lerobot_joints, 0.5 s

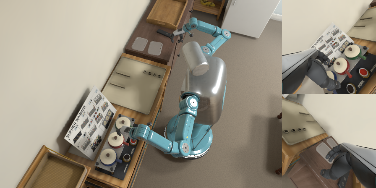R joints 118 119 -81 135 95 -72 7, 355 -438 178, 0 0 -100, 99 16 0, 37, tips 15 21 124, 24 73 125, 7 73 125. L joints 133 99 -80 94 97 -92 -13, 410 566 272, 0 0 -100, -99 17 0, 70, tips 15 -4 125, 21 -90 126, 4 -89 125. Torso joints 166. Base. Camera 172 1103 1579, 17 -54 -82, -94 -33 3
{"right_j1.pos": 117.6, "right_j2.pos": 119.2, "right_j3.pos": -80.8, "right_j4.pos": 134.6, "right_j5.pos": 95.4, "right_j6.pos": -71.5, "right_j7.pos": 7.1, "right_grip.pos": 39, "right_thumb_x.pos": 15.3, "right_thumb_y.pos": 20.7, "right_thumb_z.pos": 124.2, "right_index_x.pos": 24.0, "right_index_y.pos": 72.8, "right_index_z.pos": 125.0, "right_middle_x.pos": 6.8, "right_middle_y.pos": 73.0, "right_middle_z.pos": 125.1, "left_j1.pos": 133.2, "left_j2.pos": 99.2, "left_j3.pos": -79.6, "left_j4.pos": 93.5, "left_j5.pos": 97.3, "left_j6.pos": -92.2, "left_j7.pos": -13.3, "left_grip.pos": 73, "left_thumb_x.pos": 15.1, "left_thumb_y.pos": -4.1, "left_thumb_z.pos": 124.5, "left_index_x.pos": 20.9, "left_index_y.pos": -89.5, "left_index_z.pos": 125.6, "left_middle_x.pos": 3.6, "left_middle_y.pos": -89.2, "left_middle_z.pos": 125.1, "t1.pos": 165.9, "forward.pos": 0.0, "left.pos": 0.0, "turn_left.pos": 0.0}

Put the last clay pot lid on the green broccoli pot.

{"done": true}
